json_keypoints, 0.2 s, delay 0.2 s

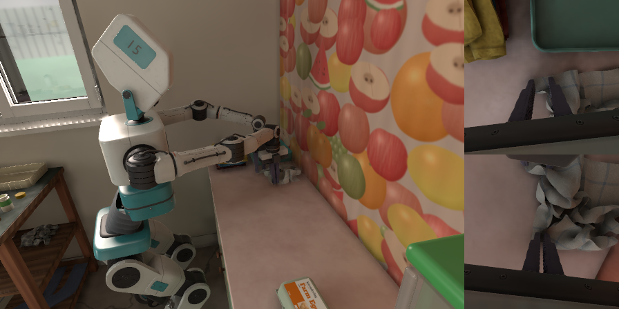R 619 -18 16, 7 0 -100, 99 -11 7, 7. L 608 121 15, 0 0 -100, 100 -8 0, 28. Base. Camera 62 -1010 701, 30 85 -43, 93 -36 -8
{"right": {"points": [611.1, -17.5, 135.4, 606.2, -16.6, 14.8, 632.6, -19.5, 16.7]}, "left": {"points": [608.6, 120.7, 134.7, 632.1, 118.8, 14.6, 584.1, 122.4, 14.8]}, "base": [0.0, 0.0, 0.000]}

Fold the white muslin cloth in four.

{"right": {"points": [611.1, -17.4, 131.1, 606.0, -16.7, 10.4, 632.4, -19.6, 12.2]}, "left": {"points": [608.5, 120.7, 129.3, 630.7, 118.9, 9.3, 585.8, 122.2, 9.3]}}
